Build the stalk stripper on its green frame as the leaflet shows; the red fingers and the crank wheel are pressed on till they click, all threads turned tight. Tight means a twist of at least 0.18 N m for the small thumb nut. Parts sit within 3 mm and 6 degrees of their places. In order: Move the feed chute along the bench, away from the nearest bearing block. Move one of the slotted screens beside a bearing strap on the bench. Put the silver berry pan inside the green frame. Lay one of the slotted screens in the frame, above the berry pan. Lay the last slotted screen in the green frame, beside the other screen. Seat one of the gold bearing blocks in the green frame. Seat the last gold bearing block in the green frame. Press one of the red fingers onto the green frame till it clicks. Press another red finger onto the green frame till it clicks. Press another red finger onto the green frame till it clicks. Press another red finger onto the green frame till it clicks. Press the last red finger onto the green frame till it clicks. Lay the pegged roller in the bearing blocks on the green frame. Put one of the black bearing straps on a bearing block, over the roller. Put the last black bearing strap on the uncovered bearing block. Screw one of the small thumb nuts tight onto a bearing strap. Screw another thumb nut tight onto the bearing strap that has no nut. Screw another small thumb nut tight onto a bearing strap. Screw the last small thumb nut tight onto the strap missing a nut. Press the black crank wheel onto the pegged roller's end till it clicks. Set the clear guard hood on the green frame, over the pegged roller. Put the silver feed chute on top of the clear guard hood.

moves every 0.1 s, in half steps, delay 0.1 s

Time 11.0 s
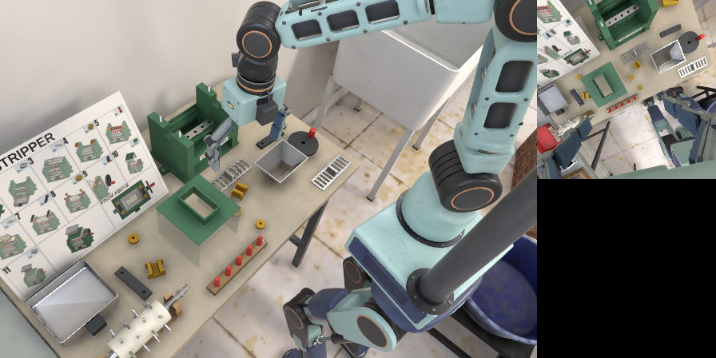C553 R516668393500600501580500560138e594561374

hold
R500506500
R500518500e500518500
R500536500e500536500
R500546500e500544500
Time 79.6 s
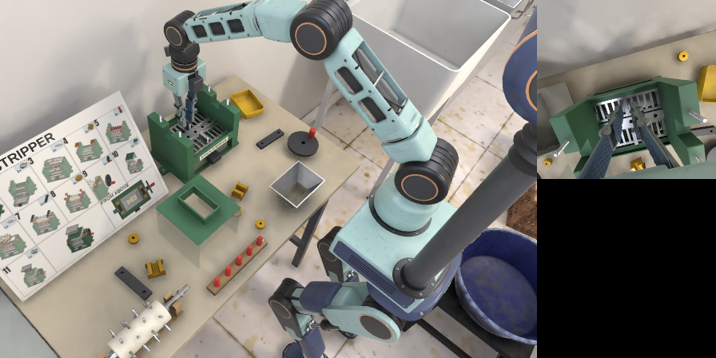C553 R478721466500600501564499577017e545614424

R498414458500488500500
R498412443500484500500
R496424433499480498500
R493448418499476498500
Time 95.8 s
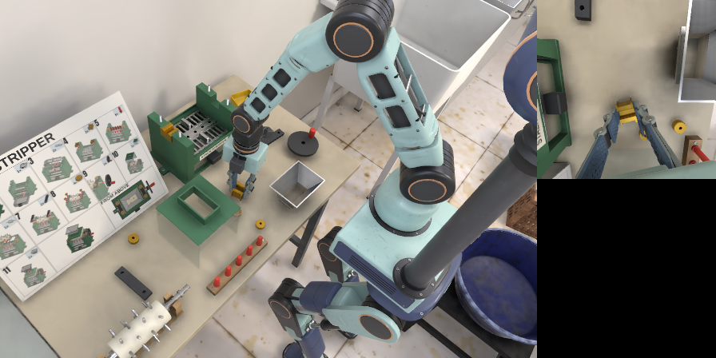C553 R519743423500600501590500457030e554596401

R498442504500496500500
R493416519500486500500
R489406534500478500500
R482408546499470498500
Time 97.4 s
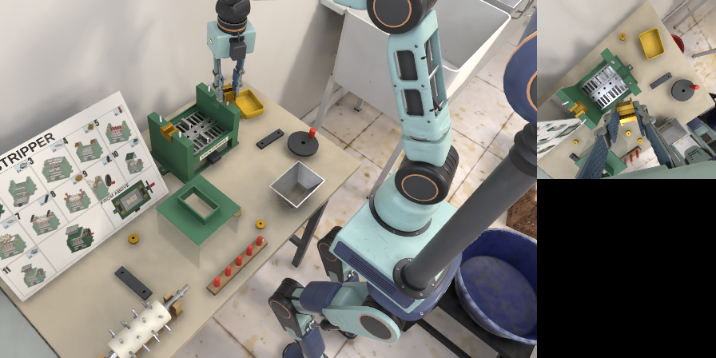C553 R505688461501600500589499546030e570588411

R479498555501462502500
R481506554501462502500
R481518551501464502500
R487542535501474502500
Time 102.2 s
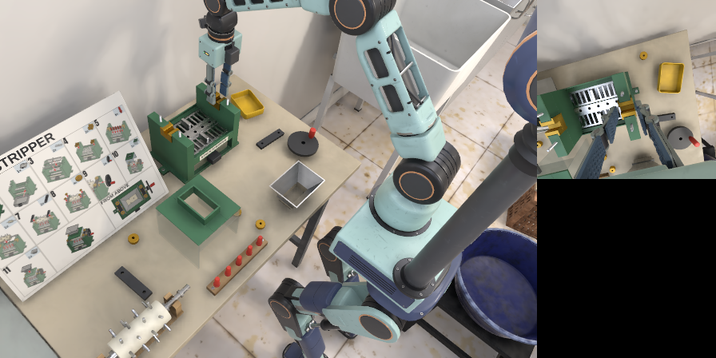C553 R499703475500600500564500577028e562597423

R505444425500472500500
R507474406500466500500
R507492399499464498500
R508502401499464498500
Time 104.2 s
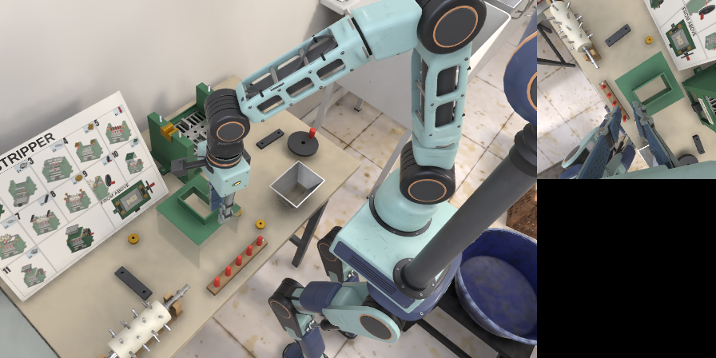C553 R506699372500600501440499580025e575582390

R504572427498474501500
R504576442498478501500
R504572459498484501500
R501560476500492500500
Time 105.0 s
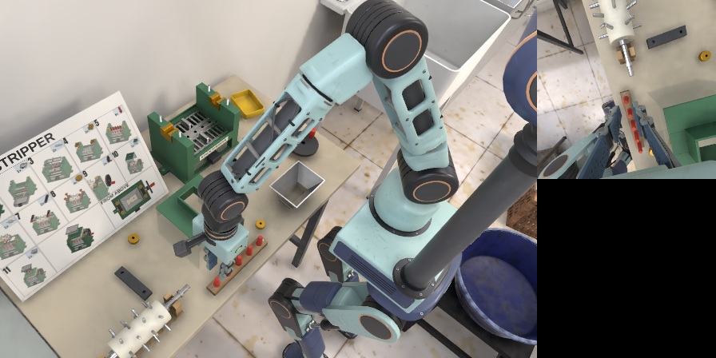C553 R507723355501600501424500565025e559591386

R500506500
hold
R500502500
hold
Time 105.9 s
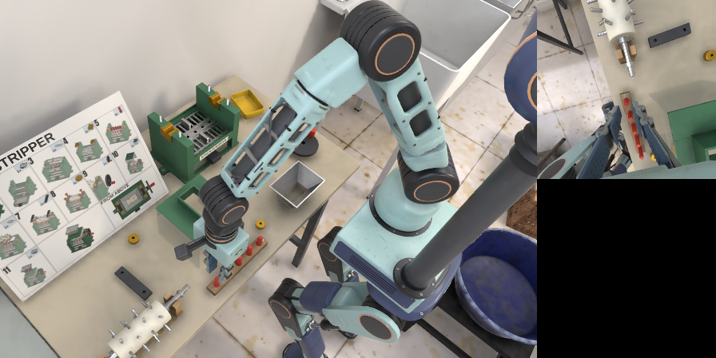C553 R507728355500600500424500565025e557592385

R499546498
R501536502501500502500
R499526503
R500514500
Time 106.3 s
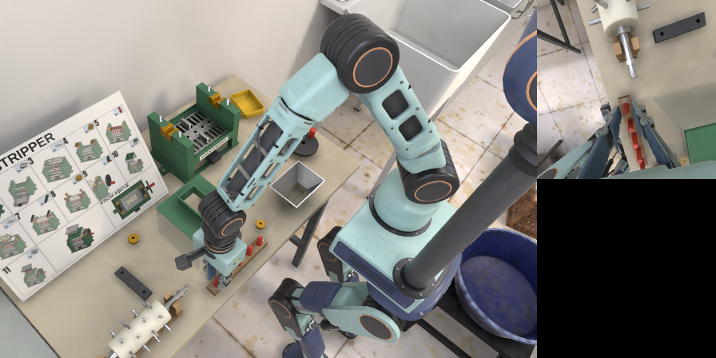C553 R507738355500600501424499565025e551597383

R500510500
R500506500
hold
hold
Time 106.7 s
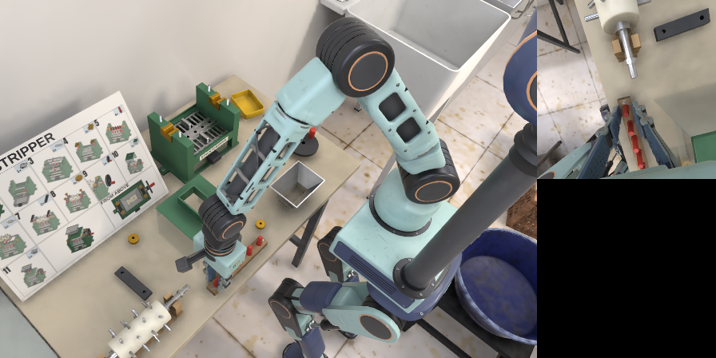C553 R507739355500600501424499565025e550598383

R500500500500500500474
hold
hold
hold
hold
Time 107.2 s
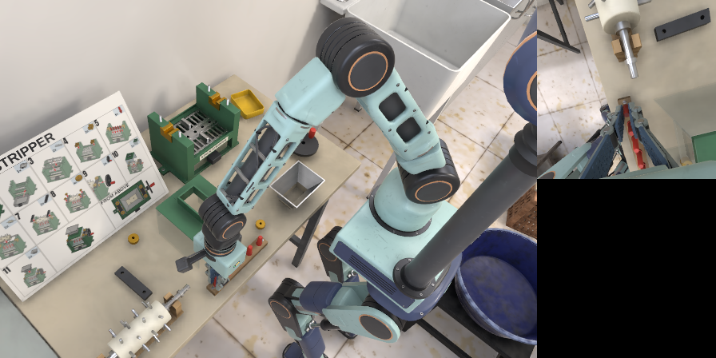C553 R507739355500600501424499565011e550598383

hold
hold
hold
R500476500
R498446501
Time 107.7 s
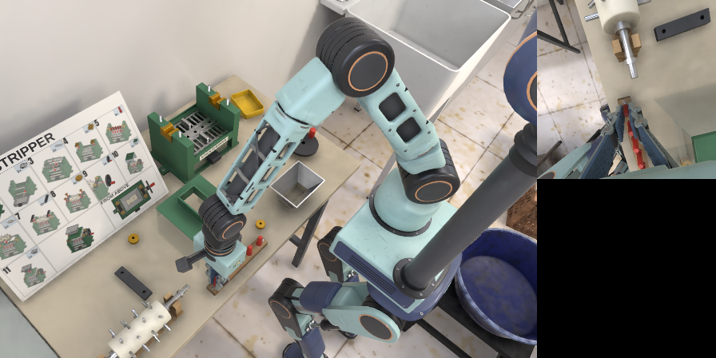C553 R507739355500600501424499565011e550598383

R497420507
R496406512
R493400522
R491402530
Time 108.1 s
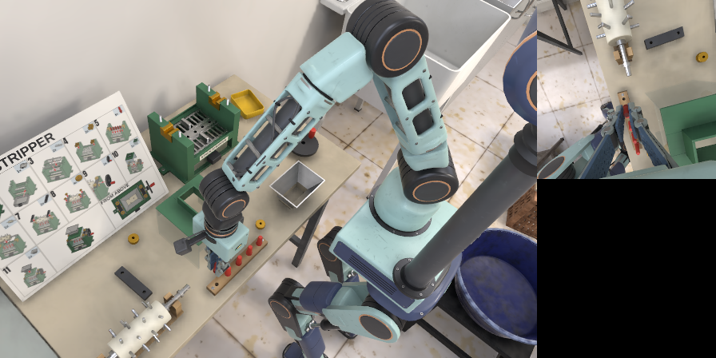C553 R506720357499600501424499565011e560590386

R487408542
R482416553
R478428568
R473440578
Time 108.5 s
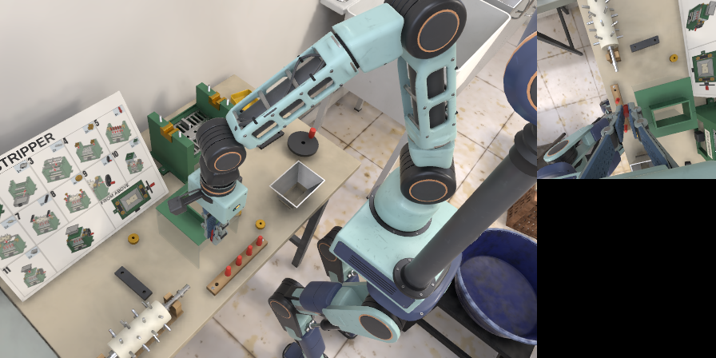C553 R502699369499600501424499565011e573583392

R471458587
R470474595500500500500
R467486599
R467490599
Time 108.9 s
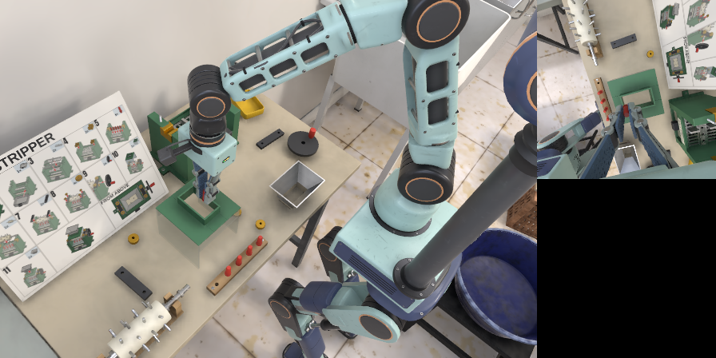C553 R497692387500600500424500565011e575583396

R467492599
R467492599
R469492598
R467492599
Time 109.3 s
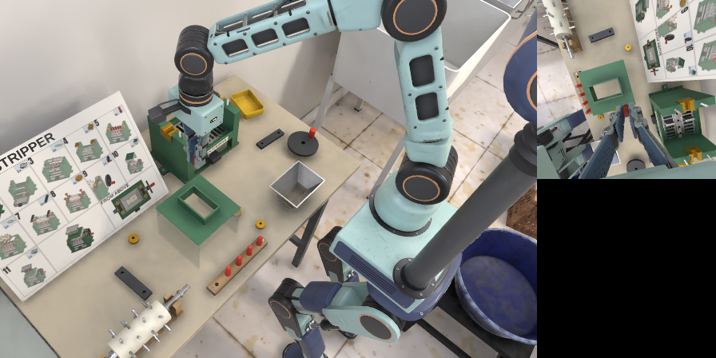C553 R490690408500600500424500565011e571586403

R466494597
R467496599
R467498599
R469506598
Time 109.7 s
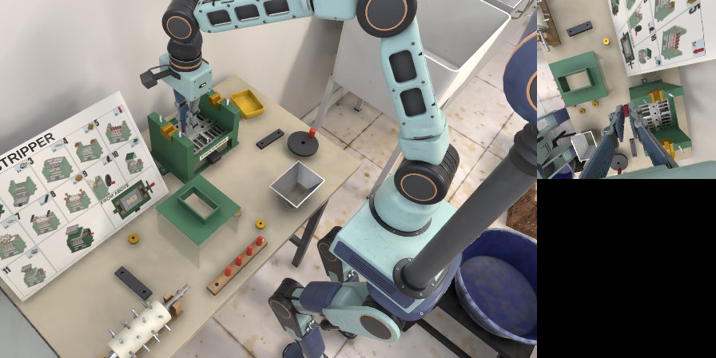C553 R483689430500600500424500565011e565591412

R471528589
R475550577
R481574554
R489588531
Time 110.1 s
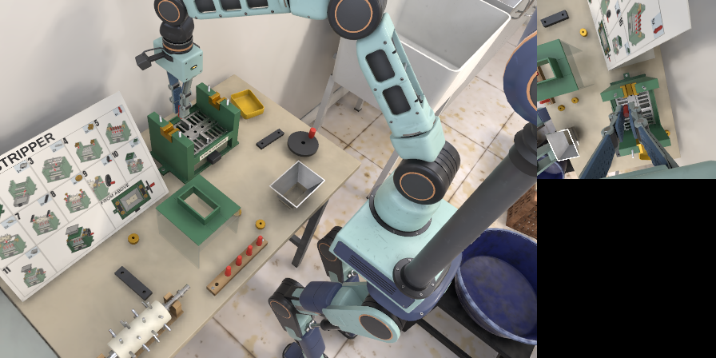C553 R477697448501600500424501565011e557600421

R495582511
R498566501
R501548497
R502530499
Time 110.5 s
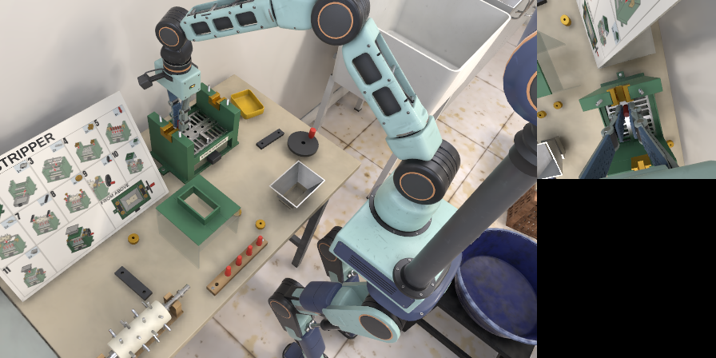C553 R476713451500600501424500565011e552607425

R500516500
R500510500
R500508500
hold
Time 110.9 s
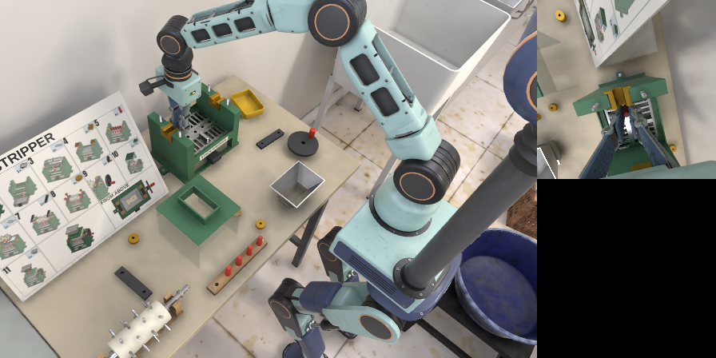C553 R476717451500600501424500565011e551609426

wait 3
R499502498
R498506494
R497510492
R498510497
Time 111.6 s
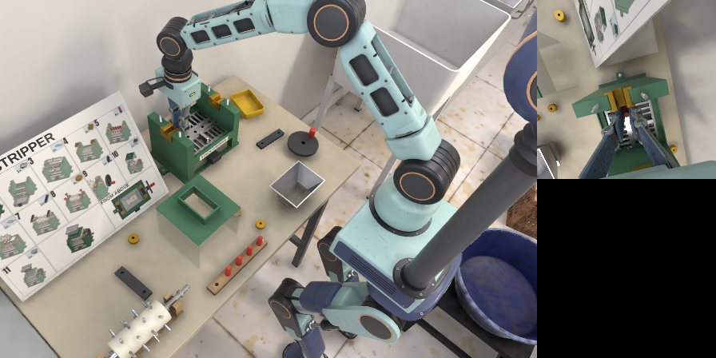C553 R476718450500600501424500565011e550609426

R500510500
R500512500
R500512500
R500510500
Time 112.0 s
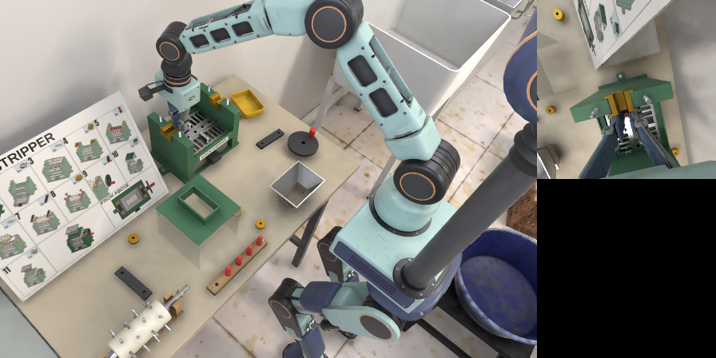C553 R475720450500600501424500565011e550610426

R500510500
R500512500
R500512500
R500510500
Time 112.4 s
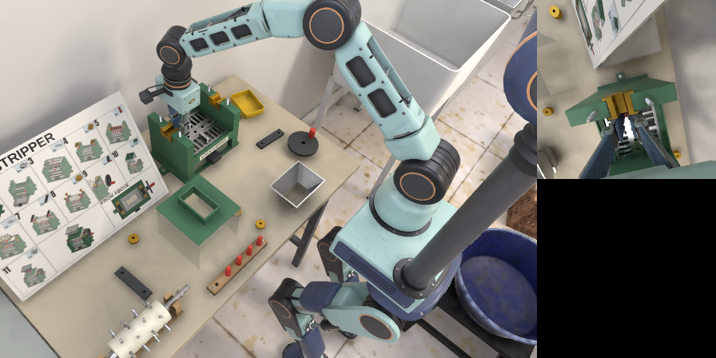C553 R475723450500600501424500565011e549611427

R500510500
R500514500
R500518500
R500524500
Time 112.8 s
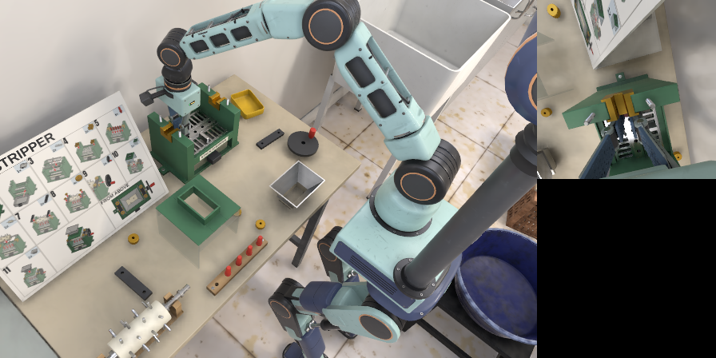C553 R475724450500600501424499565011e549612427

R500528500
R500530500
R498502501
hold
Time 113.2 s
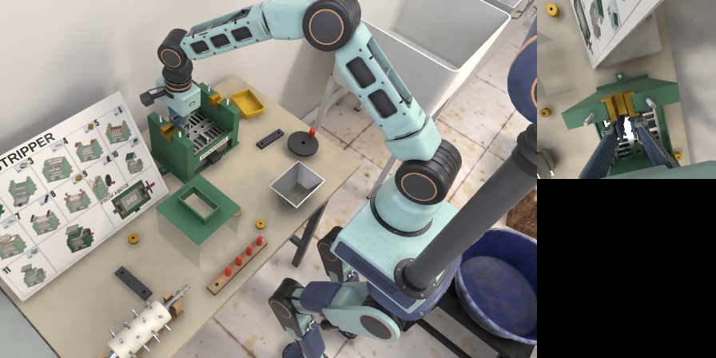C553 R475724450499600501424499565011e548612427

hold
hold
hold
hold
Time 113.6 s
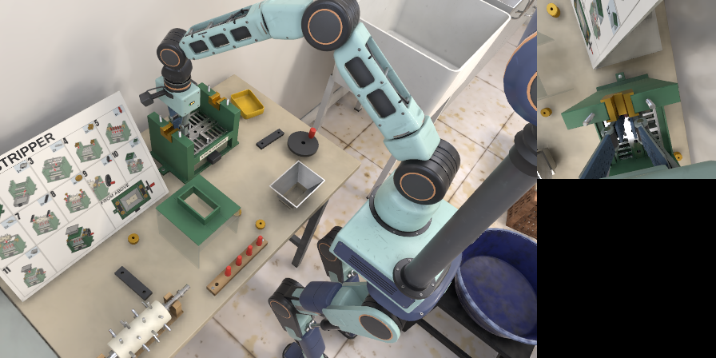C553 R475724450500600501424500565011e549612427

R499502498500500500510
R499502498500500500509
hold
hold
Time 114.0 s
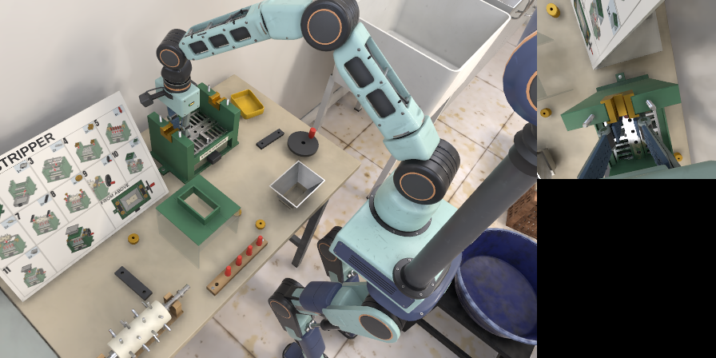C553 R475724449500600501424500565020e548612427

R501486502
R501460502
R500430500
R501408497
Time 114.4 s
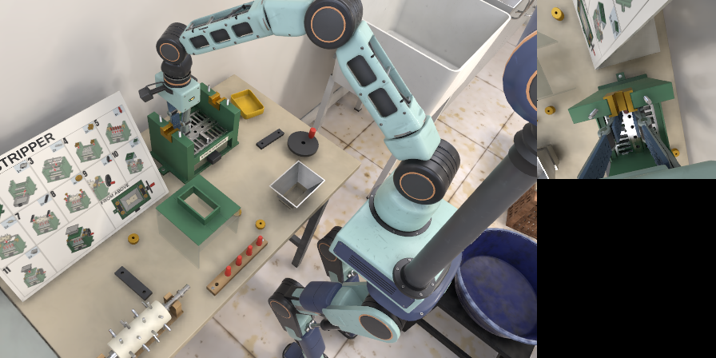C553 R475718450500600501424500565020e550610426

R506402487500500500506
R513404472
R523428448499500498500
R533460423
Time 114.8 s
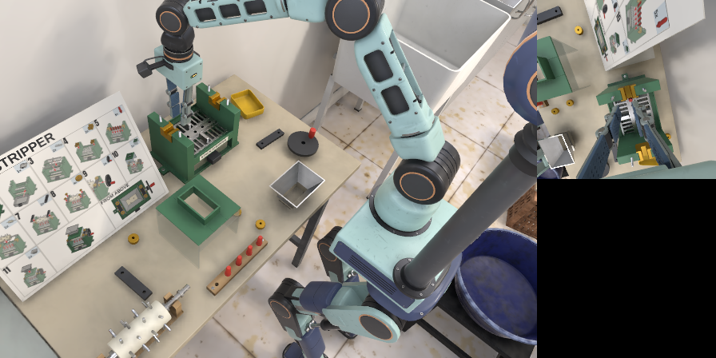C553 R477698445499600501424499565026e556601422

R540490408
R541502403
R543506402
R542508405
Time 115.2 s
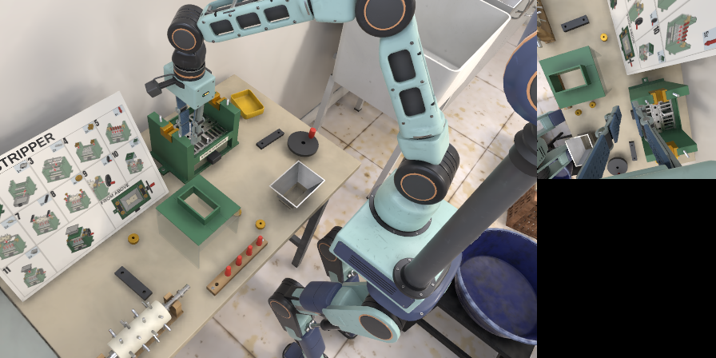C553 R486695425499600501424499565026e564592412

R543508402
R543508402
R542508405
R543510402
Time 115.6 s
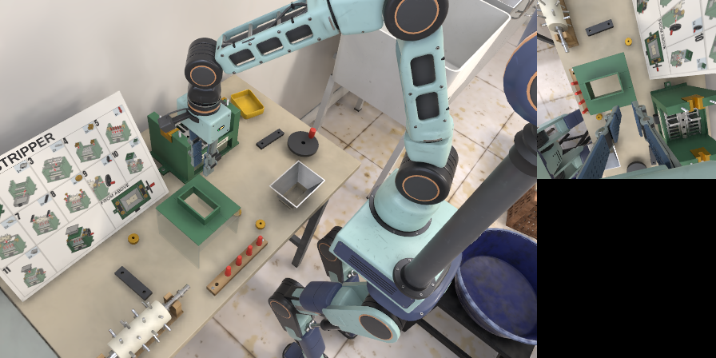C553 R495697404499600501424499565026e571585403

R542510405
R542510405
R542514405
R542524405
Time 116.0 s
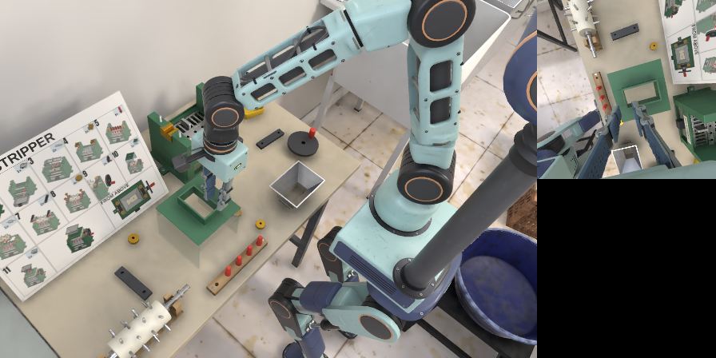C553 R505700380499600501424499565026e577582394

R535540416
R529564432
R522576450
R514576467
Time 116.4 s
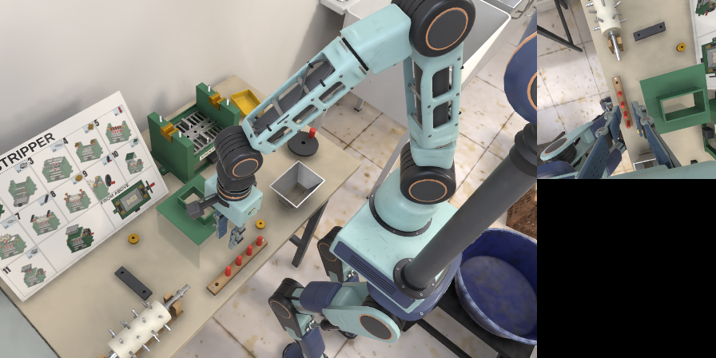C553 R511711366500600501424499565026e574583391

R508562483
R504544492
R502528496
R502518499
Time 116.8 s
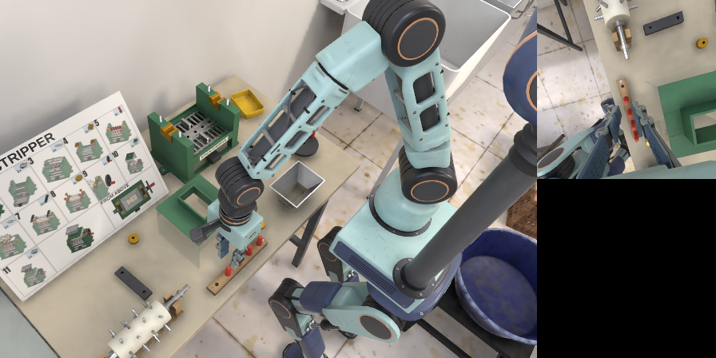C553 R513723362500600500424500565026e565587389

R499510503
R499506503
hold
hold
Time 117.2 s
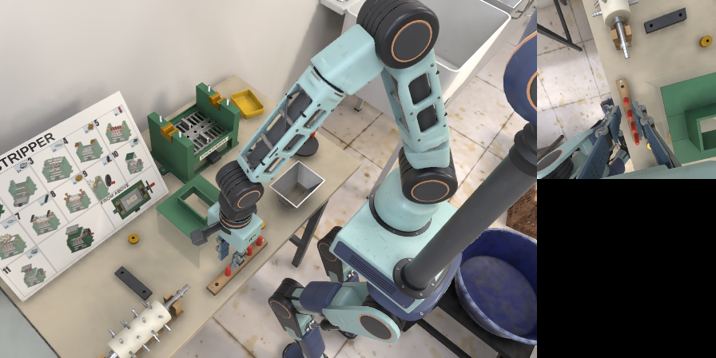C553 R513725362500600500424500565026e563588389

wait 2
R499520498
R501540497502502499500
R501550497
R499548498
